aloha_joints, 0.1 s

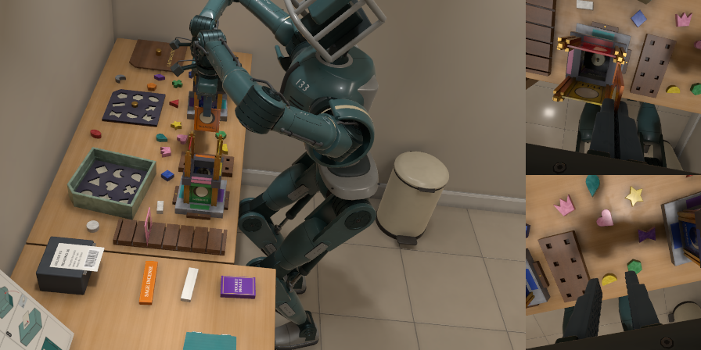R joints 113 52 -102 122 -75 88 79, 368 -188 216, 0 -1 -100, -18 -98 1, 26. L joints 126 23 -101 106 123 -86 67, 368 45 300, 0 0 -100, -18 -98 0, 2. Torso joints 337. Base. Camera 509 1291 1223, -19 -72 -67, -98 15 12
[2.192, 0.408, -1.759, 1.846, 2.140, -1.502, 1.177, 0.02, 1.971, 0.901, -1.777, 2.133, -1.301, 1.542, 1.382, 0.24, 0.337, 0.000, 0.000, 0.000]

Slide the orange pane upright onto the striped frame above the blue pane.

[2.172, 0.409, -1.772, 1.866, 2.117, -1.477, 1.189, 0.00, 1.971, 0.901, -1.777, 2.133, -1.301, 1.542, 1.382, 0.24, 0.337, 0.000, 0.000, 0.000]
